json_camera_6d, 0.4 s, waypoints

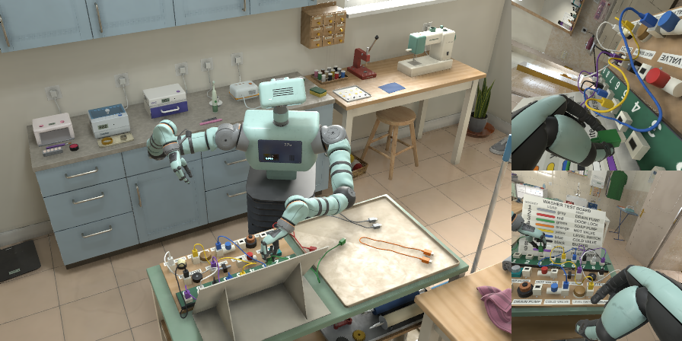R -256 29 1925, 52 74 43, -11 55 -83, 16, tips 13 19 105, 13 59 106, 6 37 62. L 49 310 1759, -1 98 21, 88 -9 46, 5, tips 13 -28 105, 16 -52 106, 6 -38 53. Base. Camera 1320, -2 -84 -55
{"right": {"position": [-0.256, 0.029, 1.925], "rotation": [0.848, -0.382, -0.368, -0.108, 0.554, -0.825], "gripper": 0.016, "thumb": [0.013, 0.019, 0.105], "index": [0.013, 0.059, 0.106], "middle": [0.006, 0.037, 0.062]}, "left": {"position": [0.049, 0.310, 1.759], "rotation": [-0.466, -0.192, 0.864, 0.885, -0.090, 0.458], "gripper": 0.005, "thumb": [0.013, -0.028, 0.105], "index": [0.016, -0.052, 0.106], "middle": [0.006, -0.038, 0.053]}, "base": [0.000, 0.000, 0.000]}

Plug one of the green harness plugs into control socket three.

{"right": {"position": [-0.256, 0.029, 1.925], "rotation": [0.848, -0.382, -0.368, -0.108, 0.554, -0.825], "gripper": 0.016, "thumb": [0.013, 0.019, 0.105], "index": [0.013, 0.060, 0.106], "middle": [0.005, 0.037, 0.062]}, "left": {"position": [0.050, 0.318, 1.765], "rotation": [-0.467, -0.189, 0.864, 0.884, -0.086, 0.459], "gripper": 0.000, "thumb": [0.017, -0.037, 0.102], "index": [0.014, -0.043, 0.102], "middle": [0.006, -0.038, 0.053]}, "base": [0.000, 0.000, 0.000]}
